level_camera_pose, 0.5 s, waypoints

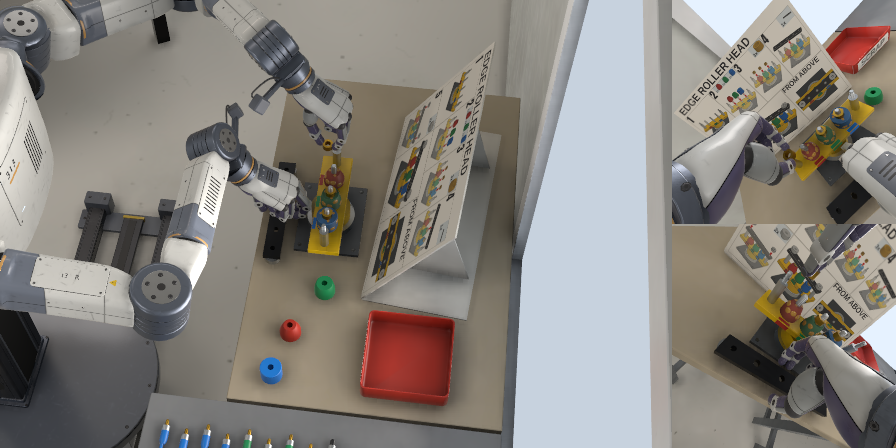R -119 1743 1149, 0 100 0, 99 0 -13, 47, tips 15 16 124, 23 78 125, 6 78 125, -10 40 65, -22 39 59. L -28 1616 1207, 0 100 0, -93 0 37, 5, tips 15 -32 124, 16 -61 126, 7 -44 67, -10 -40 59, -21 -40 54. Base. Camera 1768, -1 84 54, 100 1 0
R470936537500600500599500487047t500500500i500500500m500500500r500500500l500500500 L493904552500600500407500537005t500500500i500500500m500500500r500500500l500500500 B500500500

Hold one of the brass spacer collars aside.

R470933537500600500599500487048t500499500 L487907565500600500427500568000t501492498i501507498m500499495r500498497l500499498
